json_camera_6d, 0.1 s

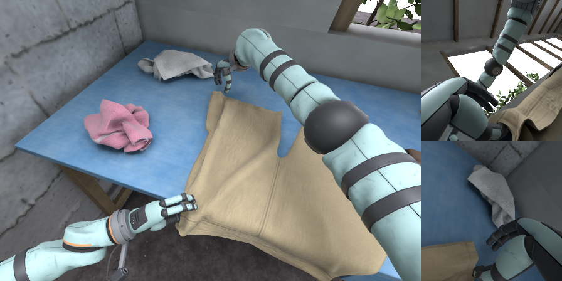R 39 -184 682, -6 63 77, -49 -69 53, 37, tips 13 14 105, 18 65 106, 3 64 105. L -49 151 434, 80 7 59, -47 69 55, 30, tips 12 -18 105, 18 -60 105, 4 -61 105. Base. Head -9 34. Camera 1245, 4 -65 -76
{"right": {"position": [0.039, -0.184, 0.682], "rotation": [-0.870, 0.350, -0.348, -0.491, -0.692, 0.530], "gripper": 0.037, "thumb": [0.013, 0.014, 0.105], "index": [0.018, 0.065, 0.106], "middle": [0.003, 0.064, 0.105]}, "left": {"position": [-0.049, 0.151, 0.434], "rotation": [0.371, 0.719, -0.588, -0.470, 0.691, 0.549], "gripper": 0.030, "thumb": [0.012, -0.018, 0.105], "index": [0.018, -0.060, 0.105], "middle": [0.004, -0.061, 0.105]}, "base": [0.000, 0.000, 0.000], "head": [-0.149, 0.600]}

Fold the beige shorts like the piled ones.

{"right": {"position": [0.039, -0.185, 0.681], "rotation": [-0.870, 0.351, -0.347, -0.491, -0.693, 0.529], "gripper": 0.037, "thumb": [0.013, 0.015, 0.105], "index": [0.018, 0.065, 0.106], "middle": [0.003, 0.064, 0.105]}, "left": {"position": [-0.051, 0.152, 0.433], "rotation": [0.370, 0.720, -0.587, -0.470, 0.691, 0.550], "gripper": 0.013, "thumb": [0.013, -0.028, 0.103], "index": [0.018, -0.055, 0.104], "middle": [0.004, -0.057, 0.104]}, "base": [0.000, 0.000, 0.000], "head": [-0.148, 0.600]}
